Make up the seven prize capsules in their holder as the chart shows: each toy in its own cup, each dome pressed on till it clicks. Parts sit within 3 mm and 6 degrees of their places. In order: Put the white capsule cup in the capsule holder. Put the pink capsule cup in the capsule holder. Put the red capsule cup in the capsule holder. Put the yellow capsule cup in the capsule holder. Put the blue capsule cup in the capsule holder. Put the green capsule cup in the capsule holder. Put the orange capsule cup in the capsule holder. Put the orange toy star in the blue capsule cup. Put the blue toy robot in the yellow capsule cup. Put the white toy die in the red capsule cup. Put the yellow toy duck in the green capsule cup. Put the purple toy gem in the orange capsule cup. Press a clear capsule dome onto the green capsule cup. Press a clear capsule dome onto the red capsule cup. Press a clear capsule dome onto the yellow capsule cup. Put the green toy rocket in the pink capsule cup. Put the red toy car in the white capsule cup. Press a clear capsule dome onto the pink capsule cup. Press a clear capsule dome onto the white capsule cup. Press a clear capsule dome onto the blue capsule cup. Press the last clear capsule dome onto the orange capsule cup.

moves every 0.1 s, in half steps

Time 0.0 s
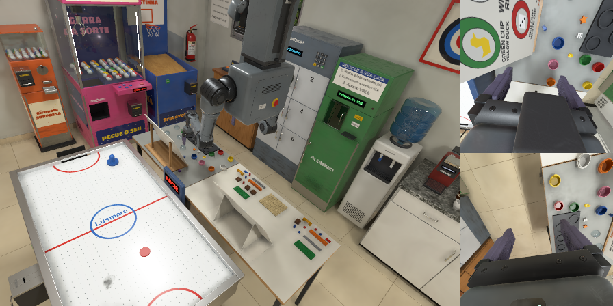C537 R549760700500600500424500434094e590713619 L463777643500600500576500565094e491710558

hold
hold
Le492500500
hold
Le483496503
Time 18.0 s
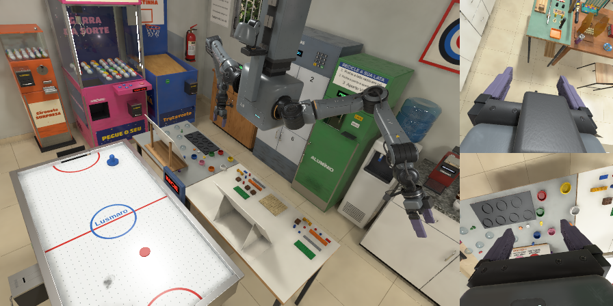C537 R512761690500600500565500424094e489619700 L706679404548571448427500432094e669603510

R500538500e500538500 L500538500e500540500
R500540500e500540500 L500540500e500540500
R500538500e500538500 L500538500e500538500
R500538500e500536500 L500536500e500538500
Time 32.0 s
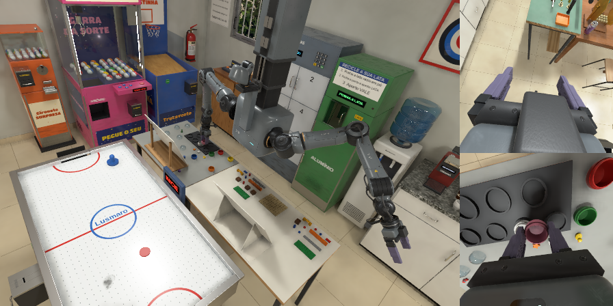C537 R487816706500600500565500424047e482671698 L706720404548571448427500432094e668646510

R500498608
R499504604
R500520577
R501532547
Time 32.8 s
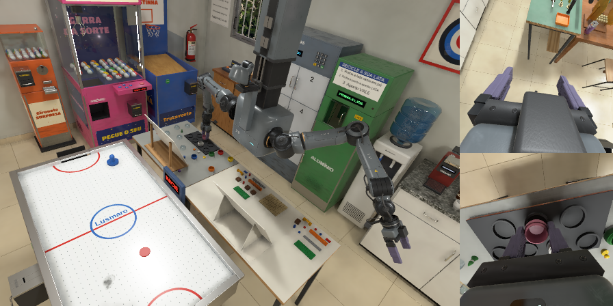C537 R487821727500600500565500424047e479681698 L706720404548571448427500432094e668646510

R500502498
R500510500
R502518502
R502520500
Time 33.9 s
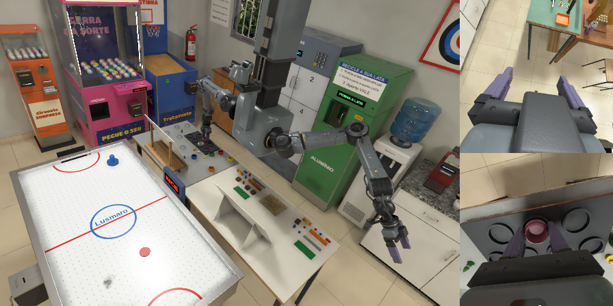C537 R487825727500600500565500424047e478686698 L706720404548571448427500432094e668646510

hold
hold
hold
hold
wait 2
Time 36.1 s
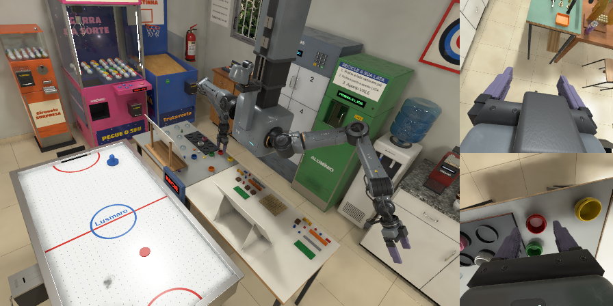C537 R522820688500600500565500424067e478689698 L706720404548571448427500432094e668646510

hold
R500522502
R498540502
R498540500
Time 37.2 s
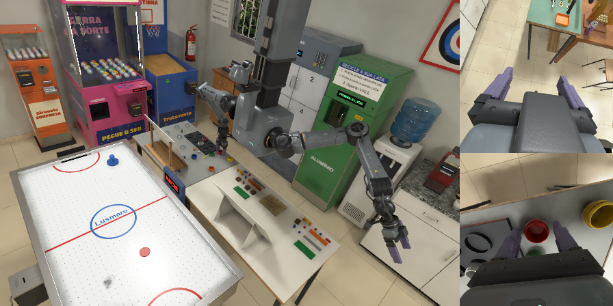C537 R522828688500600500565500424067e478697696 L706720404548571448427500432094e668646510

hold
hold
hold
hold
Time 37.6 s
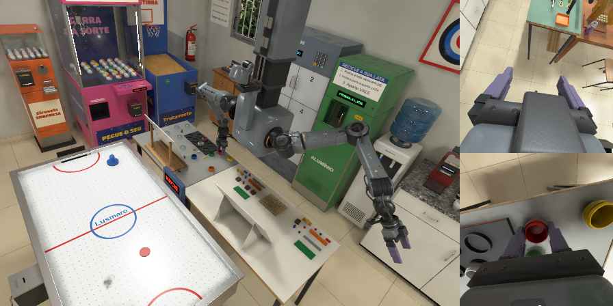C537 R522828688500600500565500424047e478697696 L706720404548571448427500432094e668646510

R495488505
R487468516
R469458535500500500496
R447462557
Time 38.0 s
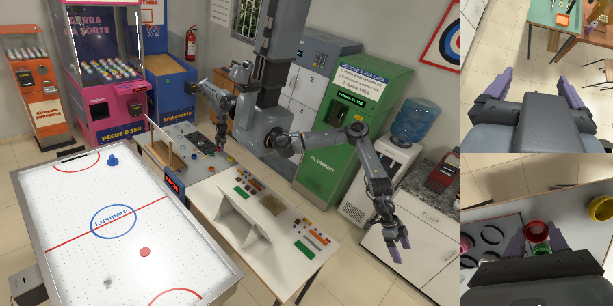C537 R517822694500600500565500424047e478689698 L706720404548571448427500432094e668646510

R432472571
R429482576
R436496567
R449512554
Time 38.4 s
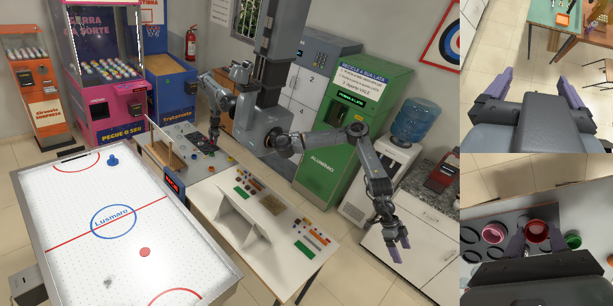C537 R503819709500600500565500424047e479678698 L706720404548571448427500432094e668646510

R467518533
hold
hold
R500500500
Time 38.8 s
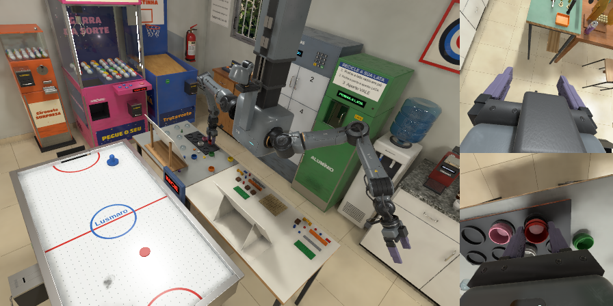C537 R500821712500600500565500424047e479680698 L706720404548571448427500432094e668646510

hold
R500506500
R500514500
R500520500
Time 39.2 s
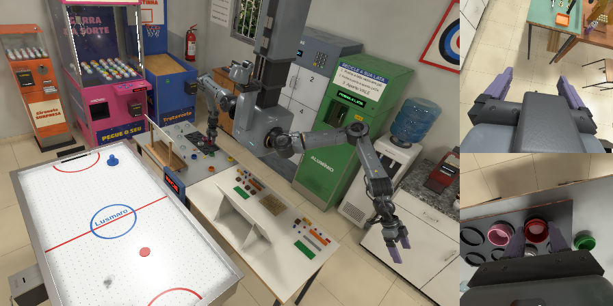C537 R500823712500600500565500424047e479681698 L706720404548571448427500432094e668646510

R502520500
R502514500
hold
R500500500500500500505
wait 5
R500500500500500500516
hold
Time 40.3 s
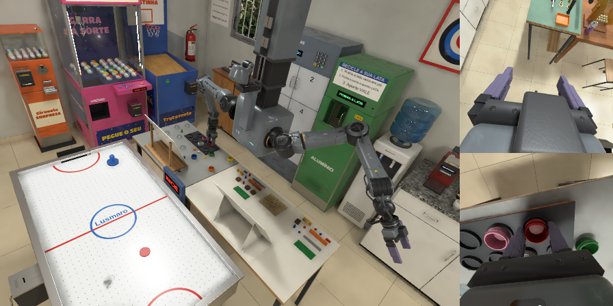C537 R500825712500600500565500424047e478685698 L706720404548571448427500432094e668646510

hold
hold
hold
hold
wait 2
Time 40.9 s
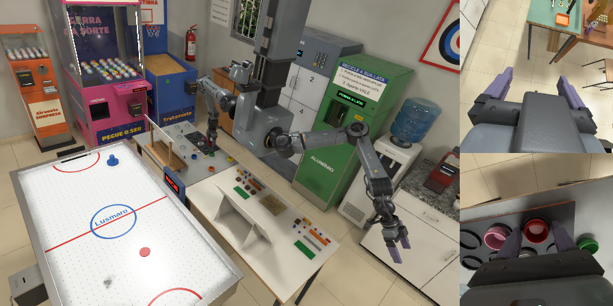C537 R500825712500600500565500424063e478685698 L706720404548571448427500432094e668646510

R500476500500500500504
R503452496
R525452476
R548468450
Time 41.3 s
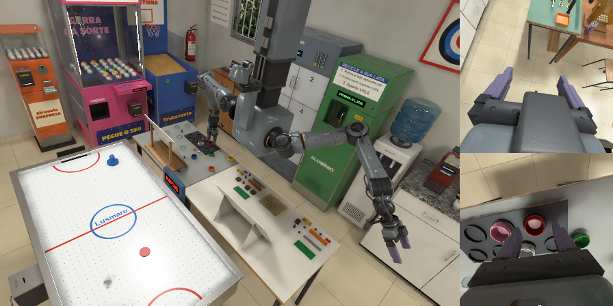C537 R502817710500600500565500424063e479677698 L706720404548571449427500432094e668646510

R563482435
R567490433
R568496431
R568500431
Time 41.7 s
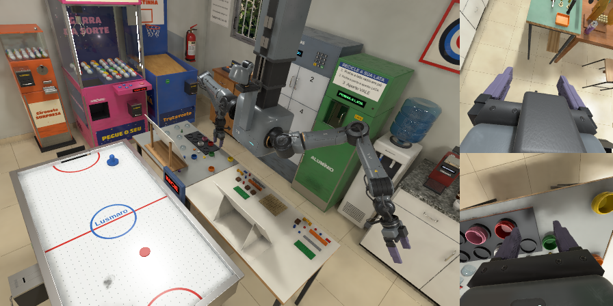C537 R515815697500600500565500424067e479679698 L706720404548571448427500432094e668646510

R570502430
R570504432
R568506431
R568508431
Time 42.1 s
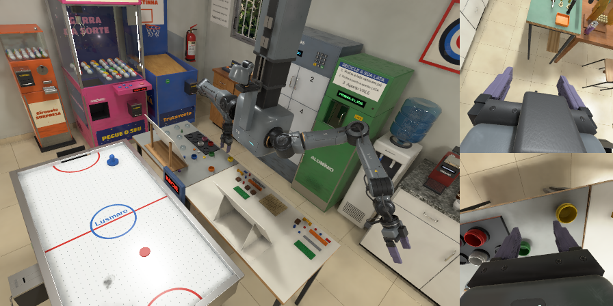C537 R532815680500600500565500424067e479694697 L706720404548571448427500432094e668646510

R563516436e523584498
R552522449
R532516471
R508510489
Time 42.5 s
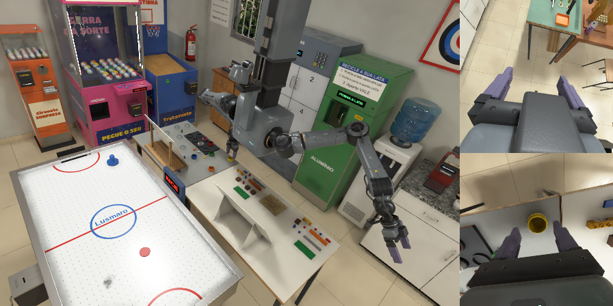C537 R543819669500600500565500424067e484710697 L707720403548571448427500432094e668646510

R498504500
hold
hold
hold
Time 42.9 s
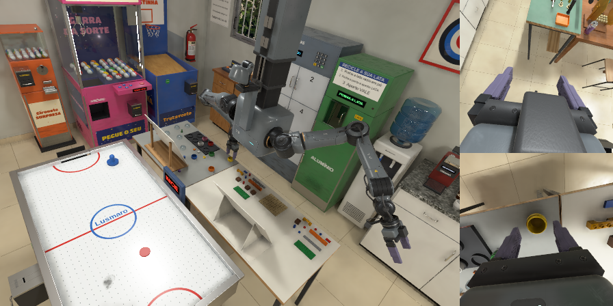C537 R543820669500600500565500424067e484710696 L706720404548571448427500432094e668646510

R500520500
R500540498
R501542496
R498530498
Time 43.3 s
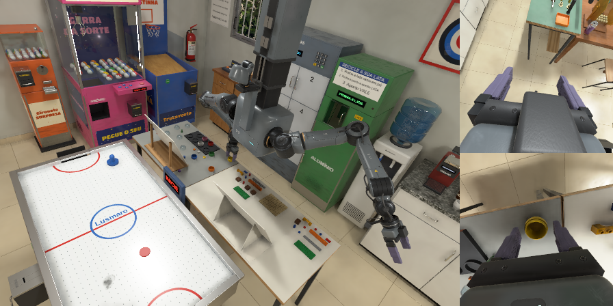C537 R543826669500600500565500424067e485714695 L706720403548571448427500432094e668646510

R500516502
R500504502
R500500500
hold
R500500500500500500477
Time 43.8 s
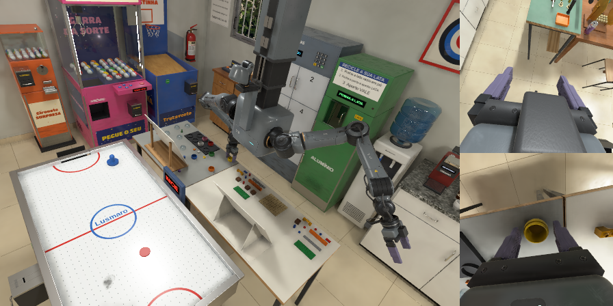C537 R543828669500600500565500424067e485716695 L706720404548571448427500432094e668646510

hold
hold
hold
hold
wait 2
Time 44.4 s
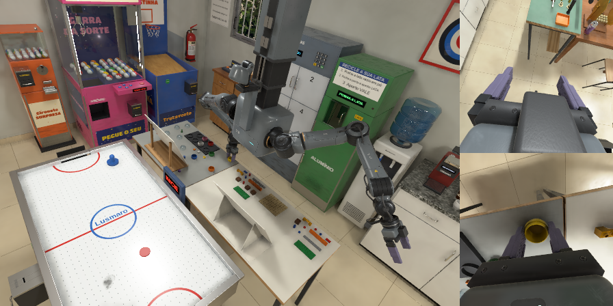C537 R543828669500600500565500424047e485716695 L706720404548571448427500432094e668646510

hold
R498496502
R484482509500500500495
R467466522
R441466542
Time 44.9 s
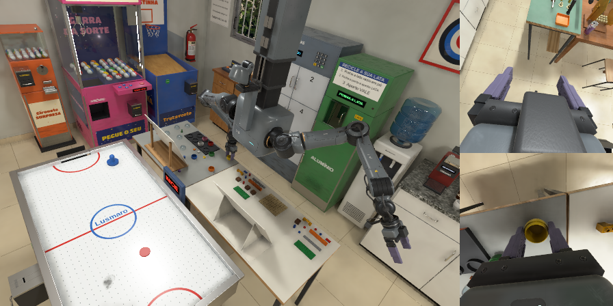C537 R539824671500600500565500424047e483709696 L706720403548571448427500432094e668646510

R420474556
R411480563
R409484564
R409486564
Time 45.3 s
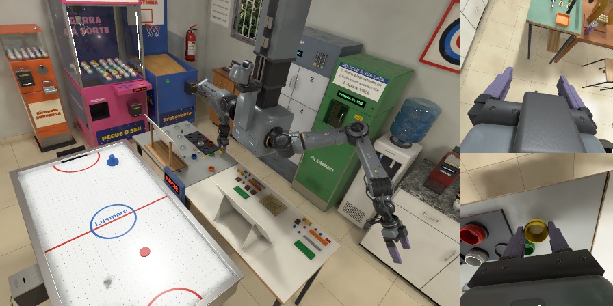C537 R523820682500600500565500424047e478688697 L706720404548571448427500432094e668646510

R411486563
R411486563
R409488564
R409490564
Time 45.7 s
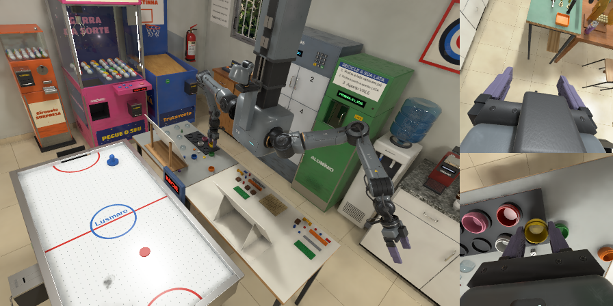C537 R500817698500600500565500424047e477675696 L706720404548571448427500432094e668646510

R409492564
R409492562
R407494562
R409498564
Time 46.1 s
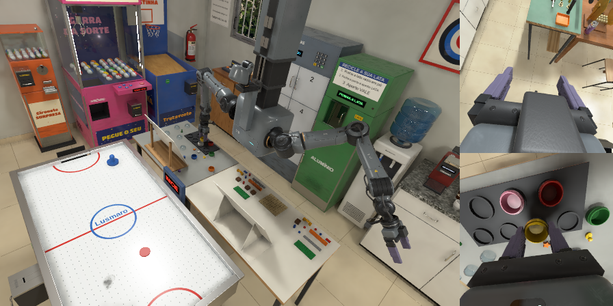C537 R483815710500600500565500424047e477671696 L706720404548571448427500432094e668646510

R415504561
R439522543
R465540522
R488532508
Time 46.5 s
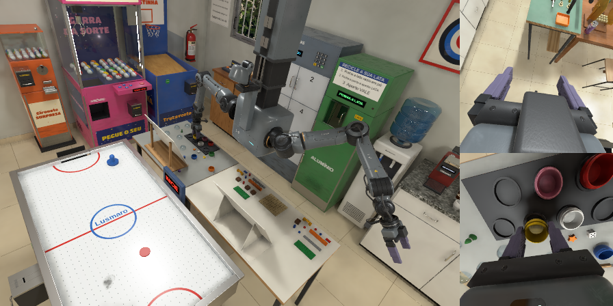C537 R467818722500600499565499424047e476678696 L706720404548571448427500432094e668646510

R496510501502500500500
R498500502
hold
hold
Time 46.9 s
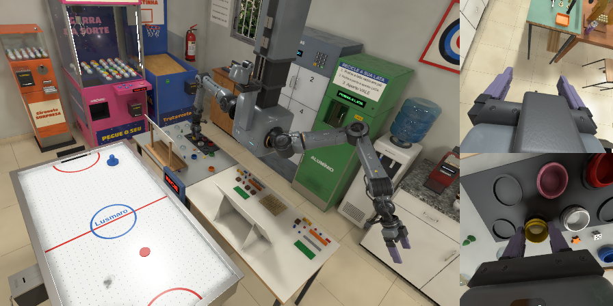C537 R466821722500600500565500424047e476680696 L706720404548571448427500432094e668646510

hold
R500508500
R500518500
R502520500
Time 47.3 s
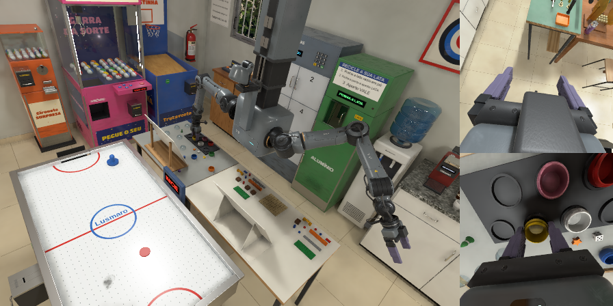C537 R466822722500600500565500424047e476682696 L706720404548571448427500432094e668646510

R502518500
R500510500
hold
hold
R500500500500500500515
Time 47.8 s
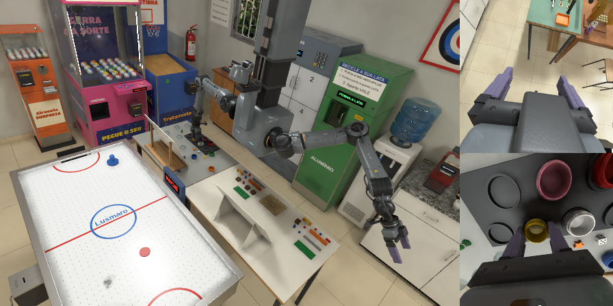C537 R466825722500600500565500424047e476684696 L706720404548571448427500432094e668646510

hold
hold
hold
hold
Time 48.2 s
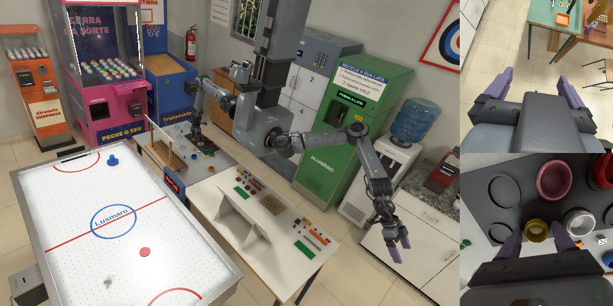C537 R466825722500600500565500424062e476684696 L706720404548571448427500432094e668646510

hold
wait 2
R501472496500500500504
R501448486
R500452455
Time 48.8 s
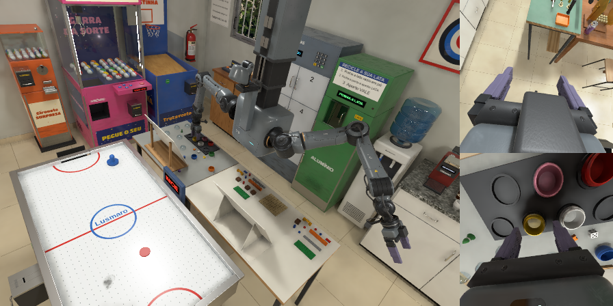C537 R466819721500600500565500424065e476678696 L706720404548571448427500432094e668646510

R506474416e508456500
R510488392e512468502
R508492390e508482501
R508496394e498496498
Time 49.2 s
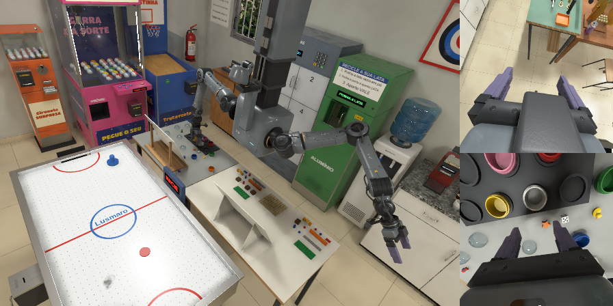C537 R468815697500600501565501424066e478670696 L706720404548571448427500432094e668646510

R508500394e498504500
R510504392e494516499
R508508394498500500500e490524498
R508516402e488540498
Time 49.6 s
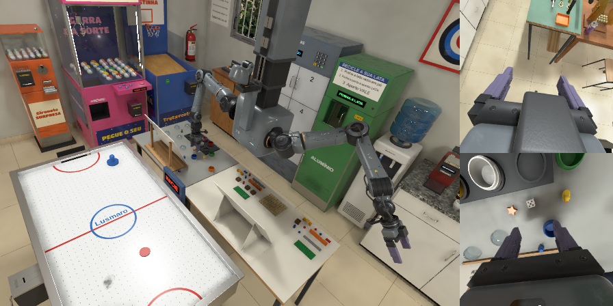C537 R470816674500600500565500424066e477673696 L706720404548571448427500432094e668646510

R505522418e488546498
R503518450e492532499
R501510484
hold
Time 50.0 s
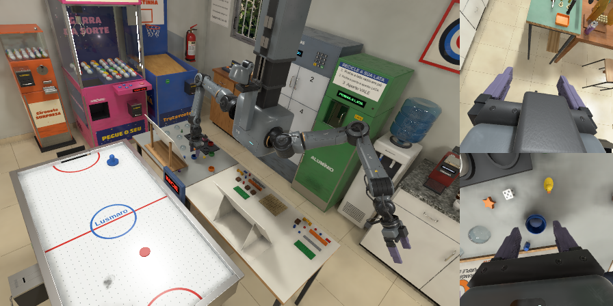C537 R470820665500600500565500424066e475680695 L706720404548571448427500432094e668646510

hold
hold
R500520500
R498540502
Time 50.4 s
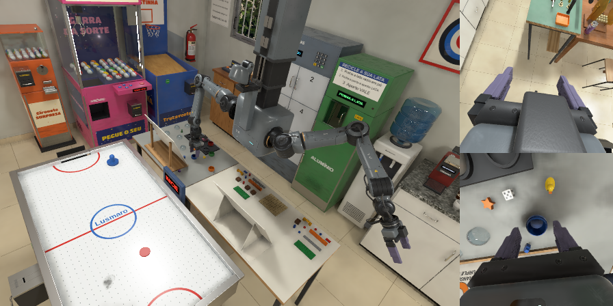C537 R470823665500600500565500424066e475682695 L706720404548571448427500432094e668646510

R498542500
R500530500
R500516502
hold
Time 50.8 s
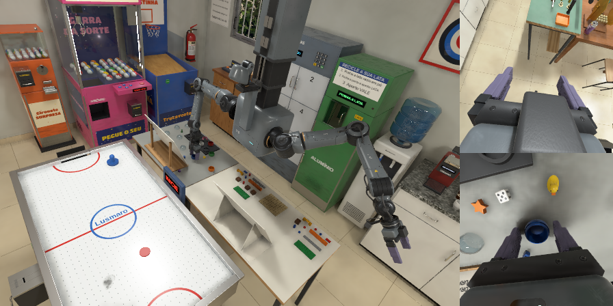C537 R470828665500600500565500424066e474688694 L706720404548571448427500432094e668646510

hold
hold
R500500500500500500477
hold
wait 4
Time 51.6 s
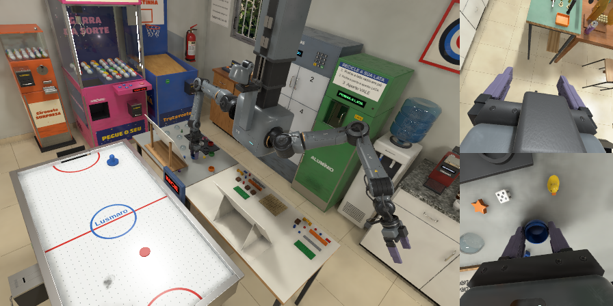C537 R470828665500600500565500424048e474688694 L706720404548571448427500432094e668646510

hold
hold
R499490508500500500494
R494472521
R489464547
